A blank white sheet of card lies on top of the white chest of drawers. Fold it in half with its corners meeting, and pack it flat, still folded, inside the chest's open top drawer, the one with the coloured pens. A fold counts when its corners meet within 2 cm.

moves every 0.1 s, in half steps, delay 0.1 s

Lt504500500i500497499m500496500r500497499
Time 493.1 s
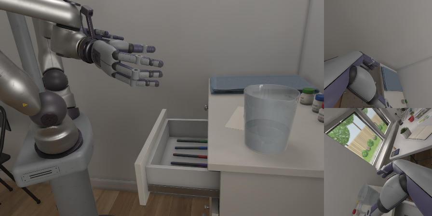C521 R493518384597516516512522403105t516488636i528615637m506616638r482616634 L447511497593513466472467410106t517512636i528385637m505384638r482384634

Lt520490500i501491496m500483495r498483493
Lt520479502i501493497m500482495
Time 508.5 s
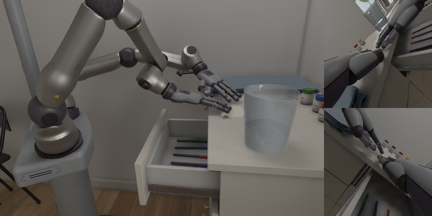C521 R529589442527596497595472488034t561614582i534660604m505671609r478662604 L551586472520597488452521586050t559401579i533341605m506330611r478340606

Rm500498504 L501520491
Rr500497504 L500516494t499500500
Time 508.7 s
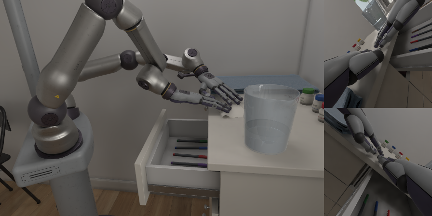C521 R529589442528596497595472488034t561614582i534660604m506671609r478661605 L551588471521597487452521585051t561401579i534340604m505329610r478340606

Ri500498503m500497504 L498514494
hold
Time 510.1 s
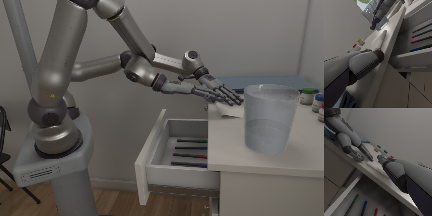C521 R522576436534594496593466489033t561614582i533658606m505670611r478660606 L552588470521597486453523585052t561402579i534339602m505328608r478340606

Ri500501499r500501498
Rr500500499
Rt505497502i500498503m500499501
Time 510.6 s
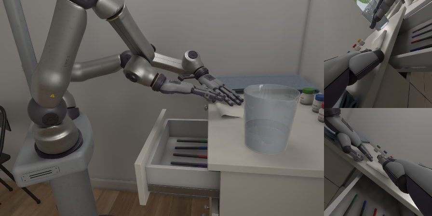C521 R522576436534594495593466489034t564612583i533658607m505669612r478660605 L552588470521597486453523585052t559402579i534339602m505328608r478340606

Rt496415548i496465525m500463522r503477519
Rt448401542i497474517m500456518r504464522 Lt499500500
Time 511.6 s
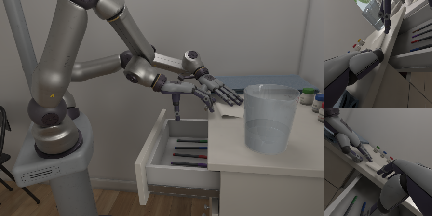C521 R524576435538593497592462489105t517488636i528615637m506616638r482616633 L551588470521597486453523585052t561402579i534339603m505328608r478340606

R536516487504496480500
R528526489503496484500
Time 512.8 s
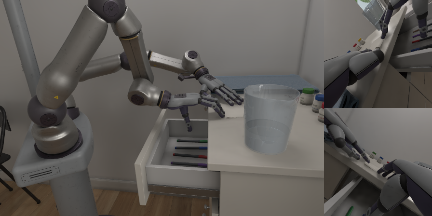C521 R532583432554584501584446490105t517488636i529618636m505620637r482617634 L552588470521597486452523584052t560402579i534339602m505328608r478340606

R500488508i499493503m500490502 Lt499500500
R500474521i499493502 Lt498500499
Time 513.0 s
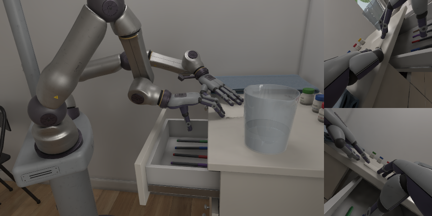C521 R532582433553585501584447490105t517488636i528616637m506618638r482616634 L552588470521597486452523585052t561402579i534339603m506328608r478340606

R503476537m500493501r500500499
R505488551i500501500m500499500r500501499 L496508499504502501500
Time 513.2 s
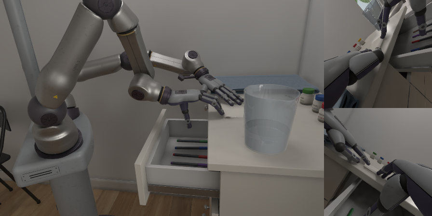C521 R532579436551586501585449490105t517488636i528610639m506611639r482615635 L552588470521597486452523585052t559402579i534339603m506328608r478340606

R505504551i500504499m500504499 L496508499t501500501
R504518539i500504499m500505499 Lt502500501
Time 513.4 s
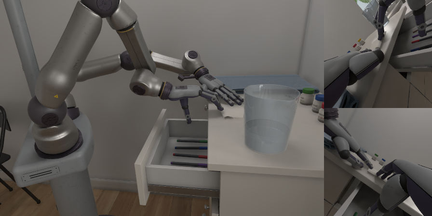C521 R533578441551586501586450490105t517488636i528611638m505611639r482616634 L552588470522597486452523585052t559402578i534339602m505328608r478340606

R501528523i500503499m500504499
R499534511m500503499 Lt499500499
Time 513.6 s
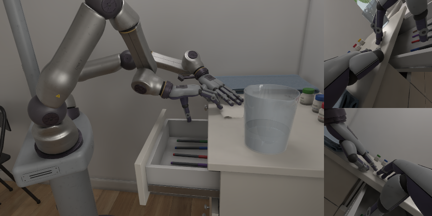C521 R533581445551586501586450490105t517488636i528614638m506614638r482616634 L552588470522597486452523585052t560402579i534339602m505328608r478340606

R501532504
R501528502
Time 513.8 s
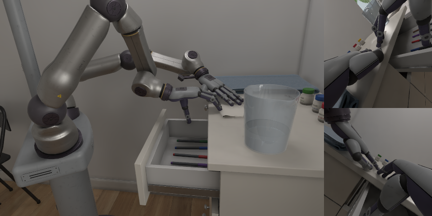C521 R533582445552585501585448490105t516488636i529617637m505618637r482617633 L552588470522597486452523585052t560402579i534339602m505328608r478340606

R500526500i500497501r500498501
Rm500496502 Lt501500501
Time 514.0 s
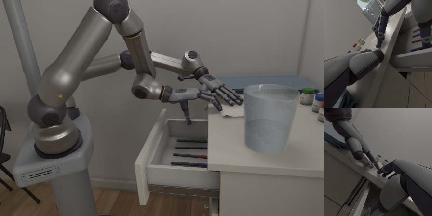C521 R533583445554584501584446490105t516488636i529618636m505620636r482619633 L552588470522597486452523585052t559402578i534339602m505328608r478340606

Ri499495502m500495503r500496501 Lt502500501
Ri499494502m500494503r500495502
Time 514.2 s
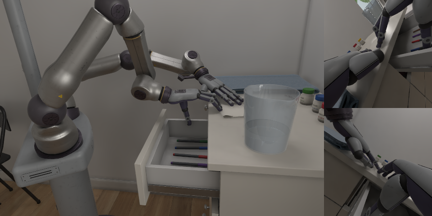C521 R533583445554584501583446490105t516488636i529619636m505620636r482619633 L552588470522597486452523585052t560402579i534339602m506328608r478340606

Rt500503501i499492503m500493503 Lt499500500
R502520499t500510501i499495502m500489502r501491501
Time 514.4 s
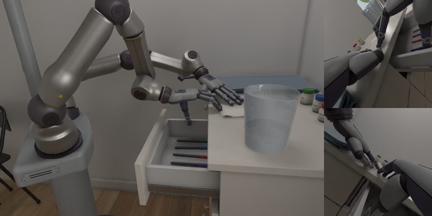C521 R533583445555584500583446490105t516488636i529618636m505620637r482618633 L552588470522597486452523585052t561402579i534339602m506328608r478340606

R500516500t500515501i500497501m500484501r501486500 Lt499500499
R497510499t500513500r501490501
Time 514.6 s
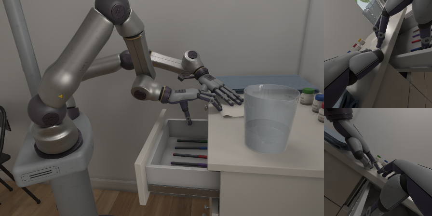C521 R534583445555584500583446490105t517494637i529617637m505618637r482616633 L552588470522597486452523585052t559402579i534339602m505328608r478340606

R492500496t500510500m500498501r500501501 Lt501500500
R491490492t500510500 L494508500t502500501
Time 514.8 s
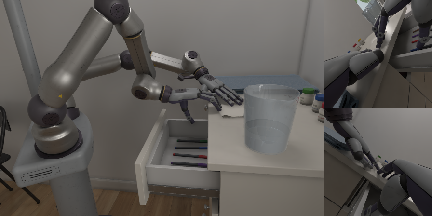C521 R533582446554584501584447491096t517503637i529616637m506616637r483613633 L552588470522597486452523585052t559401578i534339602m505328608r478340606

R491482490501500504500t500510500 L489508499
R493478490499500498500t500509500 L483506499505502503500t499500500
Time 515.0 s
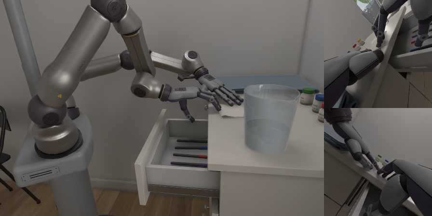C521 R532581445552586501585449491091t517509637i528615637m505617637r482616634 L551589470522597486452523585052t561402579i534339602m505328608r478340606

R494480487498502494500t500509499 L476506497505504503500
R495486485498502492500t500499500i500499501m500499501 L467508496
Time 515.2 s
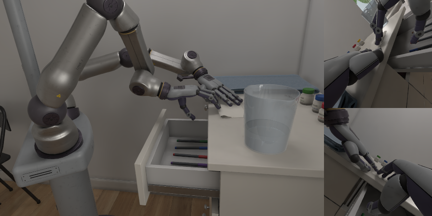C521 R532579444553585501585448491086t517513637i528615637m506616638r482616634 L550588470521597486453523585052t561401579i534339602m506327608r478340606

R497494484497502490500t500509499i499491503m500493501r500498500 L461508495503504501500
R497498482496502487500t500503500i500498501m500497500r500497500 L456508495503506501500t501500500
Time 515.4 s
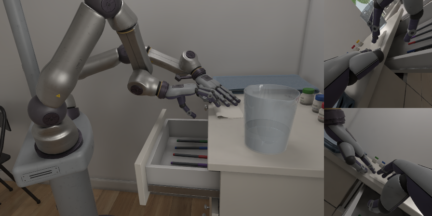C521 R531577442556583499582444491082t517516637i528614637m505615638r482616634 L546588469521597486454523586052t559401579i534339602m506327608r478340606

R497500482495502485500t500505500i499494500m500493499r501492500 L456508495505506503500t502500500
R498500482495504485500i499492499m500490499r501489500 L460506494505506503500
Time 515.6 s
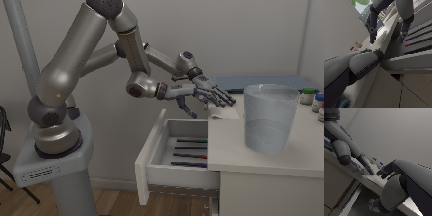C521 R531577440560580498579440491074t517520636i528610639m506612638r483614634 L542589468521597485455523586052t560401579i534339602m506327608r478340606

R499500484495504485500i499491499m500488500r501489500 L465506494t499500499
R497502484496502487500i499490499m500488500r501489500 L472508496505504503500
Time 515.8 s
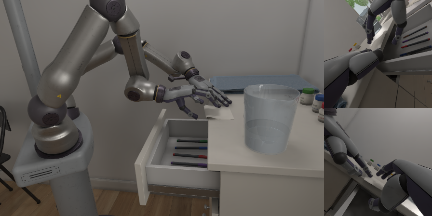C521 R531577438565576495576435491067t517521637i527604638m506605638r483606634 L538588468521597485456523587052t561401579i534339602m505327608r478340606

R497500484496502487500i499489500m500488500r501489500 L479508498
R498500486496502489500i499487500m500488500r501489500 L487508500
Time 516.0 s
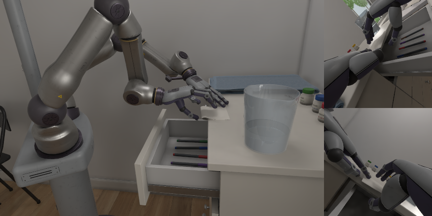C521 R531577436568573494572431492060t517521637i527599638m505598638r484600634 L536588468521597485457522587052t559401578i534338602m505327607r478340606

R499500490497502490500i499487500m500488500r501489500 Lt501500501
R500500492498502492500t500498500i499492500m500493500 Lt502500501
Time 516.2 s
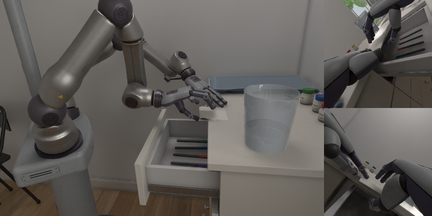C521 R530576434571570492569428492052t517521637i526590638m505590638r484593634 L536588468521597485457522587052t559401578i534338602m506327607r478340606

R500502494498500494500t501516497i499492499m500496499r501494500
Rt500499500i500498500m500498500r500498500 Lt499500500
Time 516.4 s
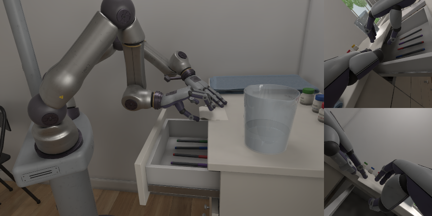C521 R530576434573568491567426492047t517521637i526585638m506585638r485588634 L536588468521597485457522588053t561401579i534338602m505327607r478340606

Rt500504500i500496500m500497500r500495500
Rt501513497i499488498m500492499
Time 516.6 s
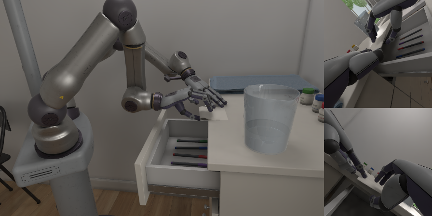C521 R530576433574567492567426493040t517527636i525582638m505584637r485586634 L536588468520597485457522588052t560401579i534338602m505327607r478340606

Rt499496500i500499500m500498500
Rt499496501i500501501 Lt501500500
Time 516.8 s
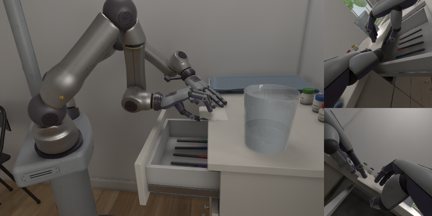C521 R530576433574567491567426493028t518533635i525576637m505580637r485583634 L536588468520597485457522588052t559401579i534338602m506327607r478340606

R500498500t499497502i500499501m500497501r501494500 Lt502500501
R501496502500502500500t500501501i500496501
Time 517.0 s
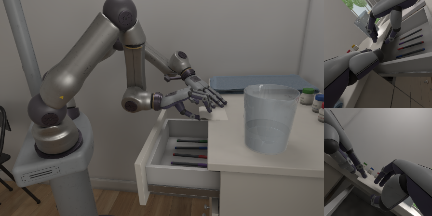C521 R530576433574567491567426493038t516526636i525579638m505581637r485582634 L536588468520597485457522588052t560401579i534338602m506327607r478340606

Rt500504500i499495500r501494500 Lt499500500
R503498501t500505500i499495500m500495500r501494500
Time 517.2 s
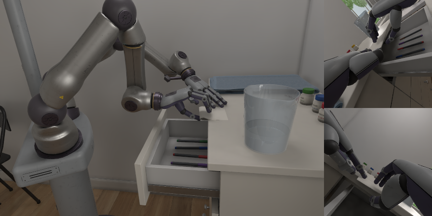C521 R531576433574567491567426492031t517528637i525575638m505577638r486577634 L536588468520597485457522588052t561401579i534338602m505327607r478340606

Ri499494500m500495500r501494500
R503498501t500504500i499494500m500495500r501494500
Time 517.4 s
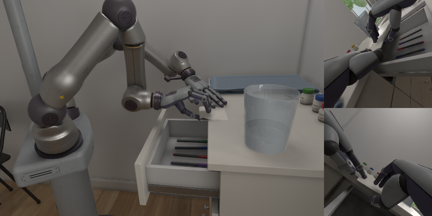C521 R531576434574567491567426492026t517531637i524572638m506574638r486574634 L536588468520597485457522588052t559401579i534338602m506327607r478340606

Rt500504500i499494500m500495500r501494500 Lt501500500
R501498502500502500500t500504500i499494500m500495500r501494500 Lt502500501
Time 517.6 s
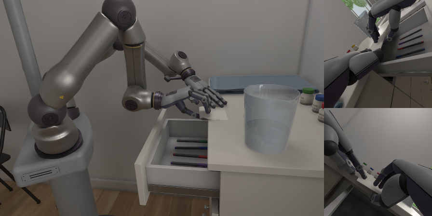C521 R531576434574567491567426492020t517533637i524568638m505571638r487570634 L536588468520597485457522588052t559401579i534338602m506327607r478340606

R501498502t500504500i499494500m500495500r501494500
R501496502t500505500i499494500m500495500r501494500 Lt499501499
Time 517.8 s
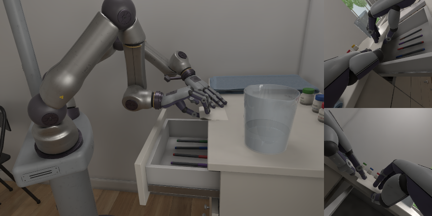C521 R531575434574567490566426491014t517536637i524565638m505568638r487566634 L536588468520597485457522588052t561401579i534338602m506327607r478340606

Rt500505500i499494500m500495500r501494500
Rt500505500i499493500m500495500r501494499
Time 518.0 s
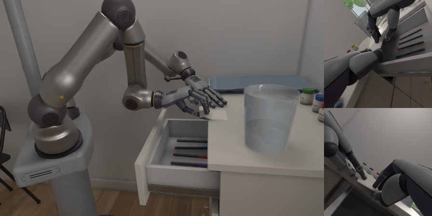C521 R531575434574567490566426491009t517537637i523562639m505565638r487563634 L536588468520597485457522588053t560402579i534339602m505327607r478340606

Rt500506500i499492499m500495500r501494499
R502500499t500507499i499492498m500495500r501494499 Lt501500501
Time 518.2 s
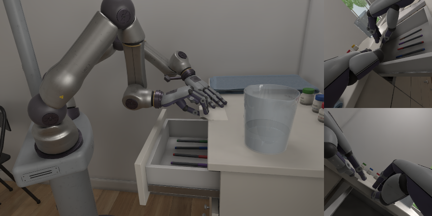C521 R531575434574567490566426491005t517539638i523560639m505562638r487560634 L536588468520597485457522588053t559402578i534338602m505327607r478340606

Rt500503499i500495499m500495500r501494500 Lt502499501
Rm500495500
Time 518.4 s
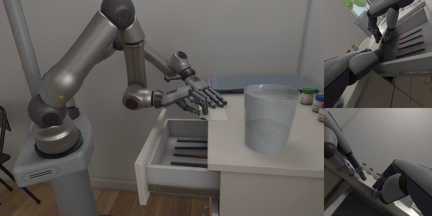C521 R531575434574567490566426491002t517540638i523558639m505559638r488557634 L536588468520597485457522588053t560402579i534338602m505327607r478340606

Rm500494500 Lt499500500
Rt500507498i500495498m500499499
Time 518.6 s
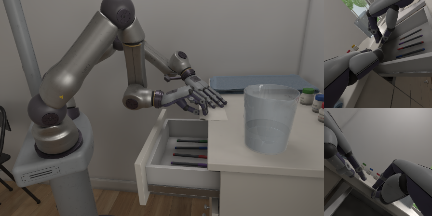C521 R531575434574567490566426491002t517538638i523558639m506557638r488555635 L536588468520597485457522588053t561402579i534338602m506327607r478340606

Rt501512497i499492497m500498498r500498499
Rt501517495i499489496m500497497
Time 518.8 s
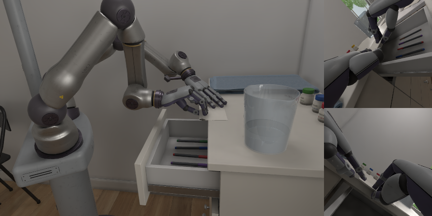C521 R531575434574567490566426491001t516539638i523557639m505556638r488554635 L535588468520597485457522588053t559402579i534338602m505327607r478340606

Rt501517495i499488496 Lt501500500
L496508499t502500501
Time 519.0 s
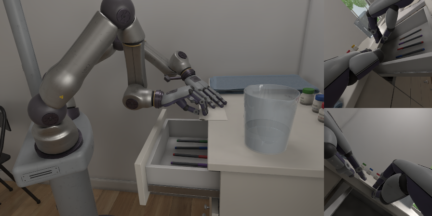C521 R531575434574567490566426491000t516541637i523557639m505557638r488554634 L535588468520597485457522588053t559402579i534338602m506327607r478340606

L497502497502500499500
L496494495499500498500t499500499
